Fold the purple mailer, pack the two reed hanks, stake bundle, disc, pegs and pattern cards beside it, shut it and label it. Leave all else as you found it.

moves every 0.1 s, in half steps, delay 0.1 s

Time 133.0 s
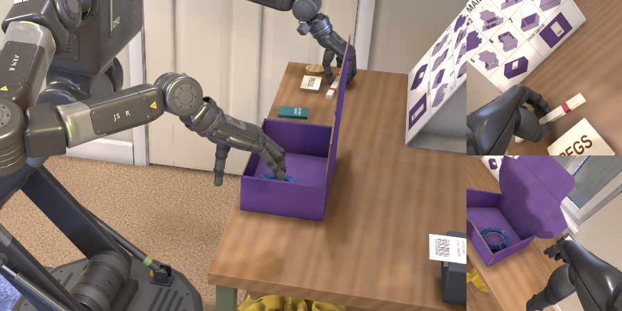C530 R511688554513599503597486520095t515492624i521602626m504602626r487602621l472600605e410648510 L575722734500600500405500532013t515470624i523442626m506442625r490460563l479461557e477657763

L497434497i500505498m500504498l500500498
L496410491r500500497l500500498
L492402475l500499498
L487404456
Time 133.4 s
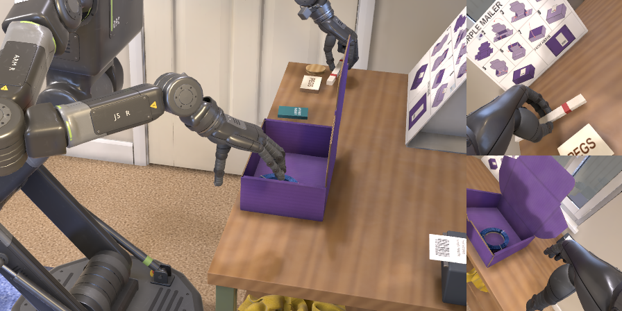C530 R511688554513599503597486520095t515492624i521602626m504602626r487602621l472600605e410647510 L575709733500600500405500532013t515470624i524442625m506442625r490460560l479460554e476652766

L480426435i499504499r500499498l500499498
L474454416
L466480401500498502500
L462494392500496500500r499499499l500499499
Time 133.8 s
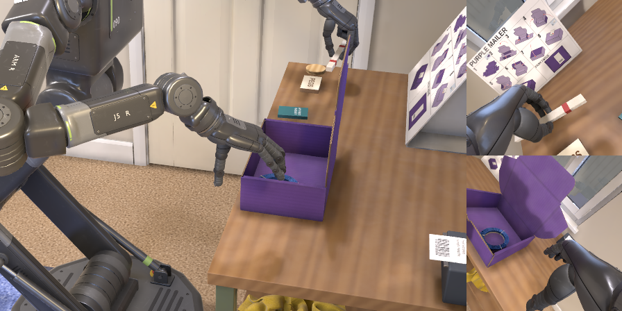C530 R511688554513599503597486520095t515492624i521602626m504602626r487602621l472600605e410648510 L571696719500600500405500532013t515470624i524442625m506442625r490459558l478459552e478649766

L464498389500496500500
L464498389500496500500
L464500389m500503499r500498499
L462500392500498500500e542542445
